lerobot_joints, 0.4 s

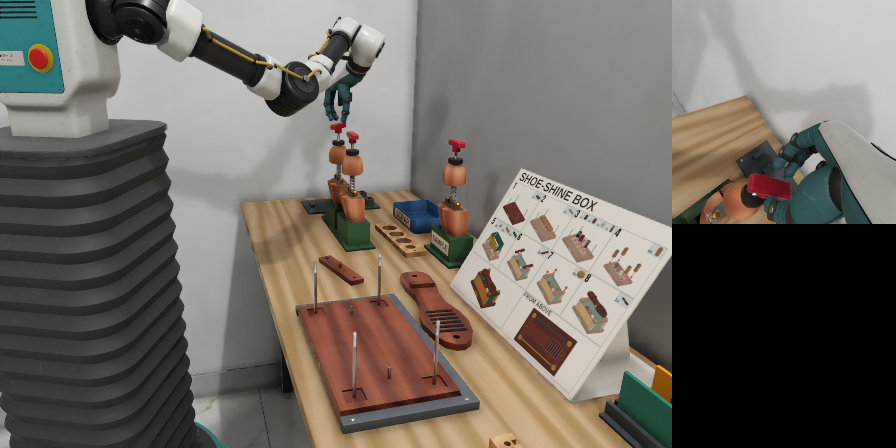R joints 44 41 70 65 -98 -53, 533 -455 322, 0 0 -100, 66 75 0, 28, tips 15 25 125, 24 68 125, 6 69 125, -10 40 66, -21 39 60. Torso joints 453. Base. Camera -978 -707 536, 93 16 -33, 17 -99 -1
{"j1.pos": 44.2, "j2.pos": 41.1, "j3.pos": 70.4, "j4.pos": 65.2, "j5.pos": -97.9, "j6.pos": -52.6, "grip.pos": 30, "thumb_x.pos": 15.2, "thumb_y.pos": 25.1, "thumb_z.pos": 124.5, "index_x.pos": 23.9, "index_y.pos": 68.1, "index_z.pos": 125.3, "middle_x.pos": 6.1, "middle_y.pos": 68.7, "middle_z.pos": 125.3, "ring_x.pos": -10.0, "ring_y.pos": 40.4, "ring_z.pos": 66.2, "little_x.pos": -21.2, "little_y.pos": 39.4, "little_z.pos": 59.5, "t1.pos": 453.4, "forward.pos": 0.0, "left.pos": 0.0, "turn_left.pos": 0.0}

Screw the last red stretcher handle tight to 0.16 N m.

{"j1.pos": 55.0, "j2.pos": 36.6, "j3.pos": 52.8, "j4.pos": 60.9, "j5.pos": -107.1, "j6.pos": -76.9, "grip.pos": 28, "thumb_x.pos": 15.1, "thumb_y.pos": 26.7, "thumb_z.pos": 124.5, "index_x.pos": 23.9, "index_y.pos": 67.1, "index_z.pos": 125.3, "middle_x.pos": 6.1, "middle_y.pos": 67.7, "middle_z.pos": 125.3, "ring_x.pos": -10.0, "ring_y.pos": 40.4, "ring_z.pos": 65.5, "little_x.pos": -20.9, "little_y.pos": 39.4, "little_z.pos": 59.6, "t1.pos": 453.4, "forward.pos": 0.0, "left.pos": 0.2, "turn_left.pos": 0.0}
